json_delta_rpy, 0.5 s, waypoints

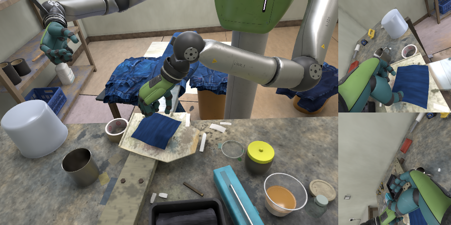R 649 -287 1170, -1 100 -1, 90 0 -43, 28, tips 15 25 124, 23 68 125, 7 68 125, -10 40 66, -21 39 60. L 586 -85 968, 1 1 -100, -64 77 0, 29, tips 14 -16 124, 15 -77 125, 7 -43 74, -10 -41 66, -21 -39 60. Camera 928 239 1393, -57 -46 -68, -55 83 -11

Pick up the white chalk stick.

{"right": {"position": {"x": -0.1, "y": 0.0, "z": 0.1}, "rotation": {"roll": -0.3, "pitch": -0.2, "yaw": 0.1}, "grip": 0.30, "thumb": {"thumb_x": 0.1, "thumb_y": -1.7, "thumb_z": 0.3}, "index": {"index_x": 0.0, "index_y": -0.8, "index_z": 0.3}, "middle": {"middle_x": 0.0, "middle_y": -0.4, "middle_z": 0.3}, "ring": {"ring_x": 0.1, "ring_y": 0.2, "ring_z": -0.1}, "little": {"little_x": 0.3, "little_y": 0.0, "little_z": 0.2}}, "left": {"position": {"x": -0.2, "y": 0.2, "z": 4.5}, "rotation": {"roll": -0.7, "pitch": 0.3, "yaw": 0.1}, "grip": 0.25, "thumb": {"thumb_x": 42.1, "thumb_y": -28.1, "thumb_z": -6.8}, "index": {"index_x": 2.0, "index_y": -33.0, "index_z": -5.0}, "middle": {"middle_x": -2.0, "middle_y": -11.0, "middle_z": 31.0}, "ring": {"ring_x": 0.0, "ring_y": 3.0, "ring_z": 15.0}, "little": {"little_x": 0.0, "little_y": 1.0, "little_z": 6.0}}}
